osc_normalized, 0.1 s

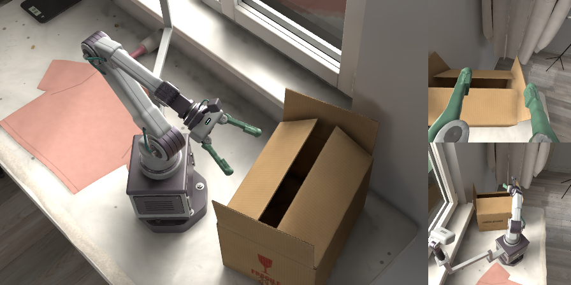R 242 -162 481, 77 -45 -44, -57 -80 -18, 100. Camera 305 -1025 1685, -9 59 -80, 100 3 -8

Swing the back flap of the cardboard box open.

[0.000, 0.000, 0.000, 0.001, 0.000, 0.000, -0.20]
